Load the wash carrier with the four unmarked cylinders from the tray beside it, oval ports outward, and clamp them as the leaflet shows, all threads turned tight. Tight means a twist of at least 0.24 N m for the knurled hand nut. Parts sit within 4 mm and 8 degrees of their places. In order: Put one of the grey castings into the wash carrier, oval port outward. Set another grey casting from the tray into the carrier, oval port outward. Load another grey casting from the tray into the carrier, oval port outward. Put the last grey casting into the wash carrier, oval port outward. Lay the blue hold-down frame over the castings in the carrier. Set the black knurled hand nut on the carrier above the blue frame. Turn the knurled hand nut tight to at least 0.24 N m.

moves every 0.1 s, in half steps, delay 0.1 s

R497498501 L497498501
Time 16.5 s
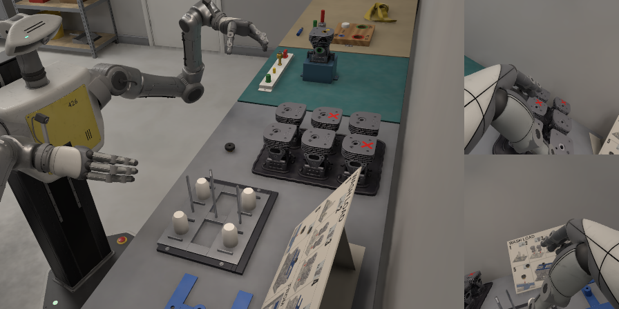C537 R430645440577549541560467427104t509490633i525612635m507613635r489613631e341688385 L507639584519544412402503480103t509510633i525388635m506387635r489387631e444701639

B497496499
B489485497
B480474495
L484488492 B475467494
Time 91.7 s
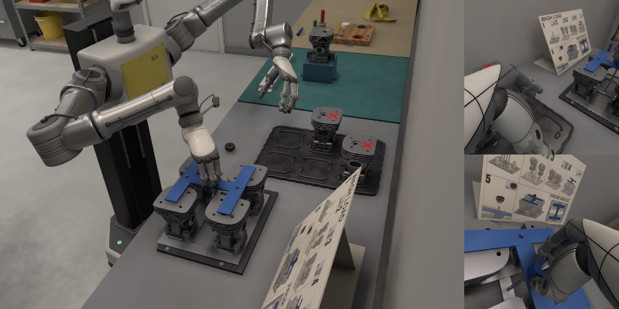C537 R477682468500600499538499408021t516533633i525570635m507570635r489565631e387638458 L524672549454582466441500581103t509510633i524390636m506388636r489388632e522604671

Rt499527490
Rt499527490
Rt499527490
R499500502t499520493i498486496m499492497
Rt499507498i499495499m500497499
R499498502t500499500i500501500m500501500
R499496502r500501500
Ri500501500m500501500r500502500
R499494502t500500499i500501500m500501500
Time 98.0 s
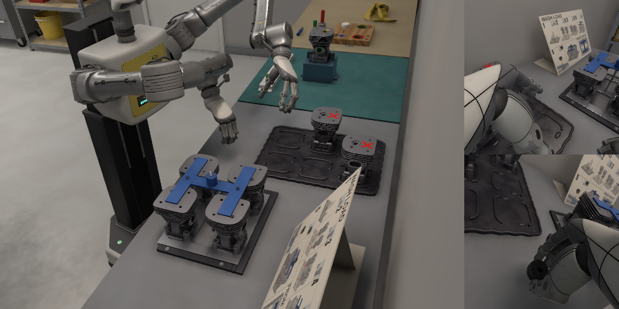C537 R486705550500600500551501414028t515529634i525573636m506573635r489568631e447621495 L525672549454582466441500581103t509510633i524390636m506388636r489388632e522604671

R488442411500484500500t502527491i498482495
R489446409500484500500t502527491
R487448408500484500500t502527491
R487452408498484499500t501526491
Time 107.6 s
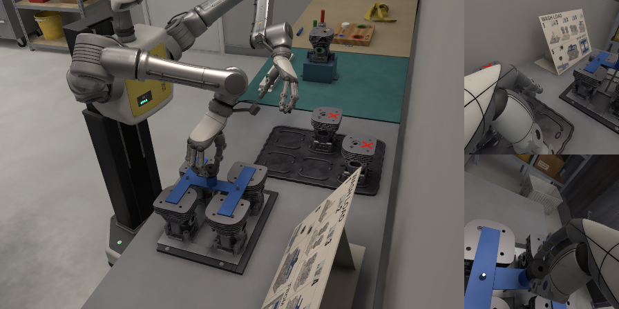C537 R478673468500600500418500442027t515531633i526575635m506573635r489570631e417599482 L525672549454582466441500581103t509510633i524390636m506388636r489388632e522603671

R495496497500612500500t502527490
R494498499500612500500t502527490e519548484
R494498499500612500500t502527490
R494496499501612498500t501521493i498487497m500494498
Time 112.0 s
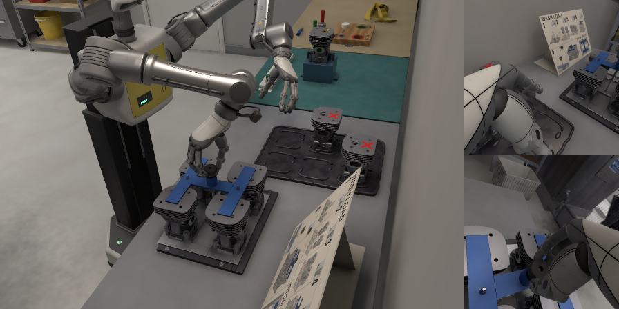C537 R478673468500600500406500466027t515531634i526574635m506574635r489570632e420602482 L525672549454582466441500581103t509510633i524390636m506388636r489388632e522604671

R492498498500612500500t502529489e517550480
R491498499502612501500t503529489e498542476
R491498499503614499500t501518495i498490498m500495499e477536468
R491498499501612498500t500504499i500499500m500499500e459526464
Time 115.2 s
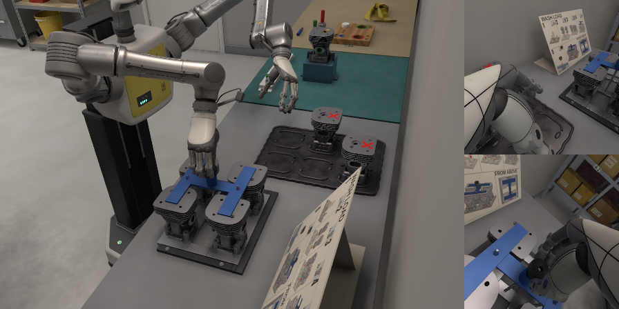C537 R478673468501600501467501406028t515531634i526575635m506575635r489571632e404595479 L525672549454582466441500581103t509510633i524390636m506388636r489388632e522604671

R497498498499612502500t503529489i498483495e576536513
R495498497499612502500t503529489
R495498497500612500500t503530489
R494498499500612500500t503530489e534550490
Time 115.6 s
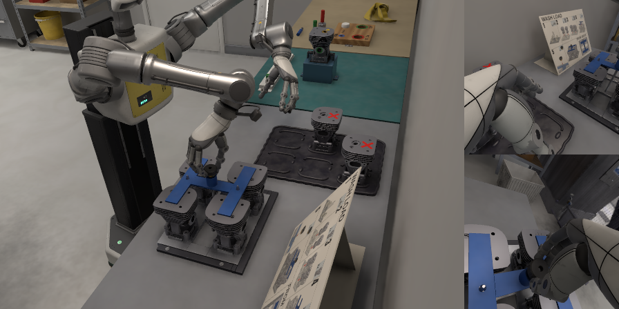C537 R478673468500600500412500452027t515532634i526575635m507574635r489571632e420602482 L525672549454582466441500581103t509510633i524390636m506388636r489388632e522603671

R494498499502612501500t503530489
R492498498502612501500t503530489i498484496
R491498499501612498500t502522493i498489497m500495498
R491498499501614498500t500507498i500497499m500499499e460524466
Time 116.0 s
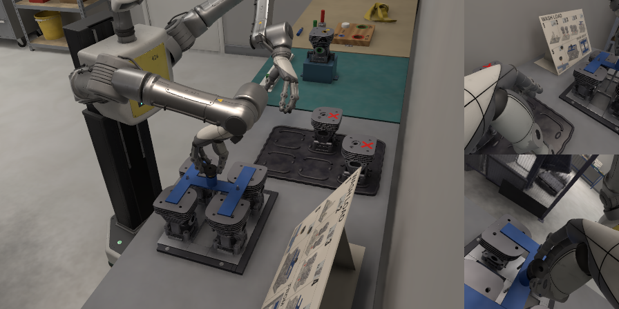C537 R478674467500600500409500542027t515531634i525575635m506574635r489571632e422611478 L525672549454582466441500581103t509510633i524390636m506388636r489388632e522603672

R490498501503592499500t500500499i500501500m500501500
R492498502503512499500t500500499r500501500
R496498502501432498500t500501500i500502500m500502500r500502500
R501498505500394500500t500502500i500502500m500501500
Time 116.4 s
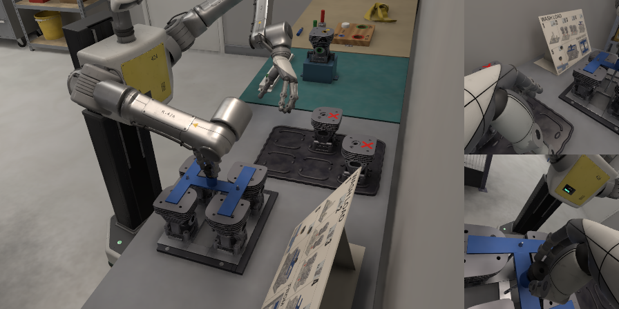C537 R477673467500600500443500582032t515527634i526575635m506575635r489571632e416613473 L524672549454582466441500581103t509510633i524390636m506388636r489388632e522603672

R505498508500386500500t500499500i500504500m500504500r500504500e545476538
R500498507499386502500i500503500m500502500e527462537
R497496505499386502500i500501500m500501500
R498496503500386500500i500499500m500499500r500501500
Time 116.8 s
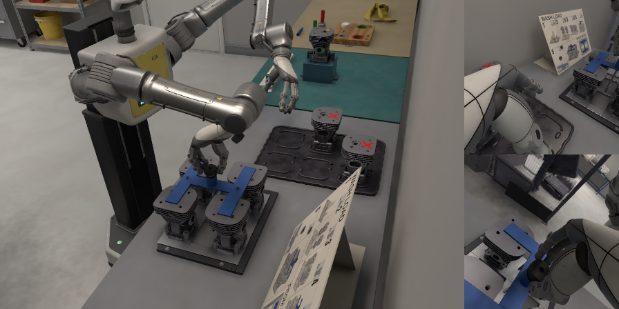C537 R478674467501600501404500526035t515526634i526578635m506578635r489574632e422608480 L525672549454582466441500581103t509510633i524390636m506388636r489388632e522603671

R496496502500386500500t500499500i500498500r500501500
R496496502498386499500r500501500e458458503
R496496502498388499500t500498500r500503500
R496496502498386499500i499500500
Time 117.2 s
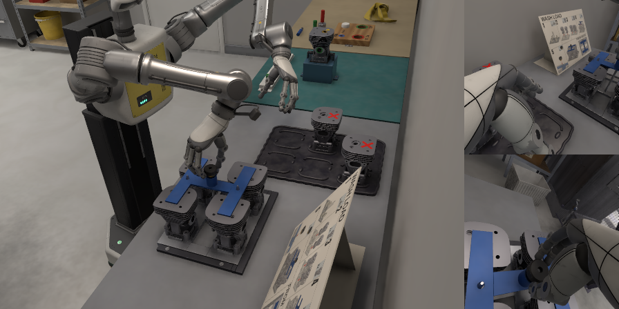C537 R478674468500600501422500438036t514525634i526577635m506577635r489576632e416599482 L524672549454582466441500581103t509510633i524390636m506388636r489388632e522603671

R496498502500386500500
R496498502500388500500e410496474
R496498500500386500500
R495496501501386498500
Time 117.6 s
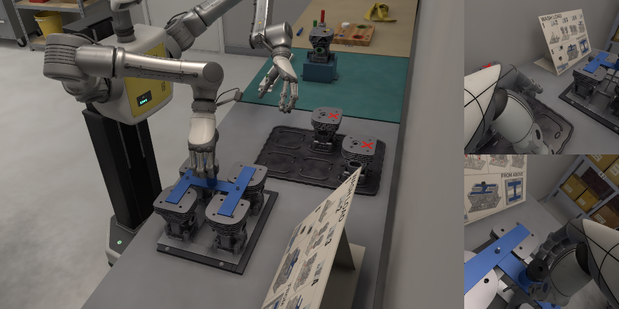C537 R478674468499600500483500401037t514524634i525577635m506577635r489578632e398595477 L524672549454582466441500581103t509510633i524390636m506388636r489388632e522603671

R495498501501388498500t500502500i500501500m500499500r500497500e393536464
R496498500499388497500t501504500m500496500r500494500
R497498501501398498500t501504500
R497496501502436497500t501504500m500501500r500494500
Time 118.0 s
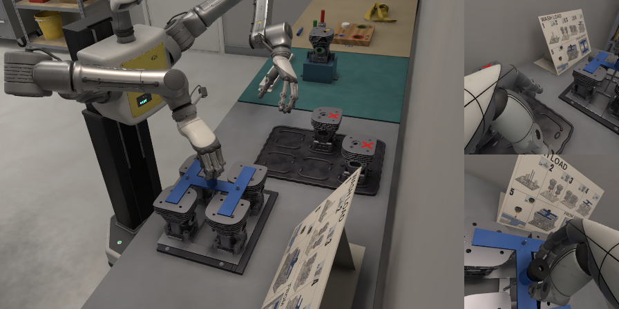C537 R477674468498600500570501428036t514525634i525579635m506577635r489576632e376602470 L524672549454582466441500581103t509510633i524390636m506388636r489388632e522604671

R499496502500476496500t500503500
Rt500503500i500501500
Rt500503500
Rt500501500r500502500
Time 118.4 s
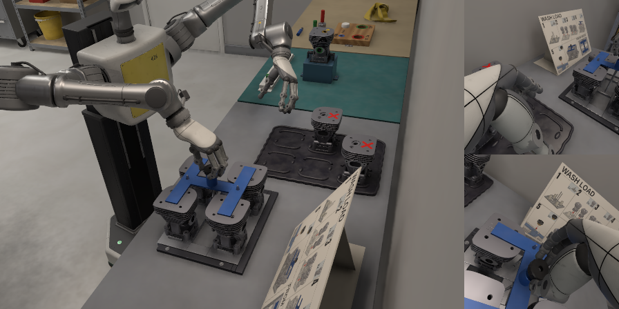C537 R477673467500600499587500451033t515529634i525579635m506578635r489570632e370607468 L524672549454582466441500581103t509510633i524390636m506388636r489388632e522604671

R497500501500506500500t501510497i500493499m500496499r500504500
R499500502502544501500t502519494i499488498m500494498e535474512
R500500504502584501500t501512497i499493499m500496499
R504498505498606499500t501513496i499492498m500496499
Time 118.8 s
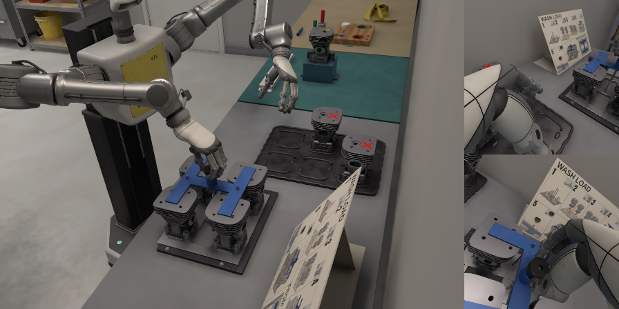C537 R477674468500600501580501440029t516532633i525578635m506577635r489573632e372605469 L524672549454582466441500581103t509510633i524390636m506388636r489388632e522604671

R503496502497612501500t501516495i499490498m500495499e614454536
R502496501497614501500t501519494i499488498m500494499
R502498501498612503500t502523492i499487497m500494498
R501498498498612503500t502526491i498486497m500494498e615496538
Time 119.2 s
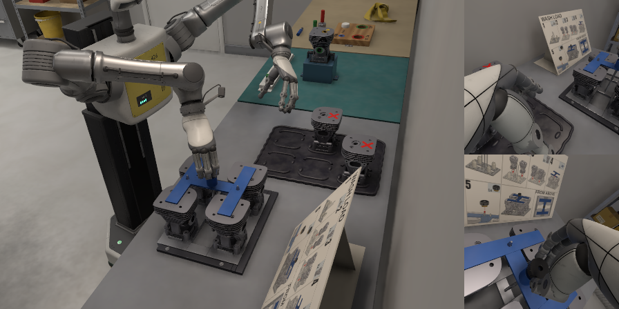C537 R477674468501600501512501401028t516532633i525577635m506576635r489574632e392596475 L524672549454582466441500581103t509510633i524390636m506388636r489388632e522603671

R501498498499614502500t502527490i498486496m500493498
R499498497499614502500t502528489m500494498
R498498496499612502500t502527489
R498498496499612502500t502527490
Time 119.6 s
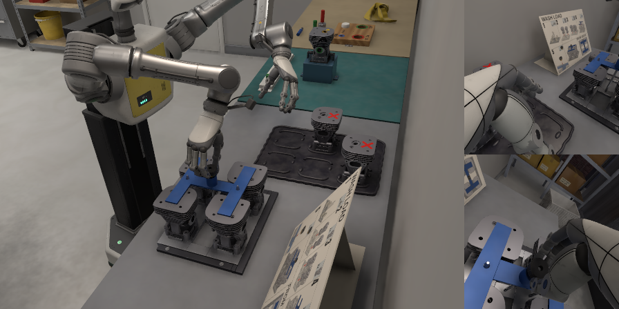C537 R478674468501600501434501425027t516532633i525576635m506575635r489574632e413597481 L525672549454582466441500581103t509510633i524390636m506388636r489388632e522603671

R495498497499612502500t502527490e553546501
R493498496500612500500t502527490
R493498496500614500500t502527490
R490498497502614501500t502528490
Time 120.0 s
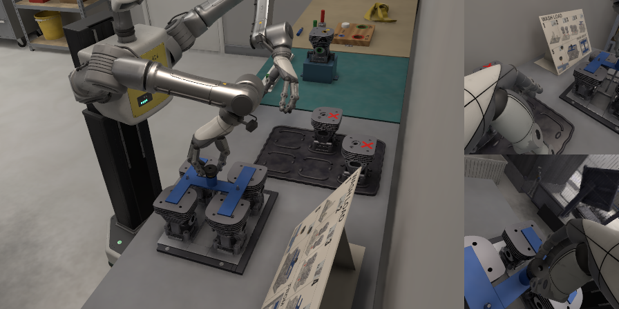C537 R479674468500600500401500487027t516532633i525576635m506575635r489574632e422606481 L525672549454582466441500581103t509510633i524390636m506388636r489388632e522603671

R489498498502612501500t502522492i499489497m500495498e487538471
R489498498501612498500t501509497i500496499m500498499e467524469
R490498501501604498500t500501500i500501500m500501500e454516468
R490496501503530499500t500501500r500501500
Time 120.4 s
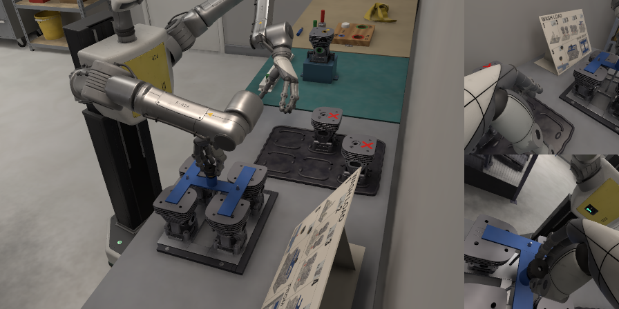C537 R479674467500600499431501573028t515531633i525576635m506575634r489574632e419613475 L525672549454582466441500581103t509510633i524390636m506388636r489388632e522603672

R495498501503444499500t500501499i500502500m500502500r500502500
R501500505500398500500t500502499i500502500m500502500
R505498508500388500500t500501499i500503500m500503500r500503500e546480537
R499496509499386502500i500501500m500501500e531466535
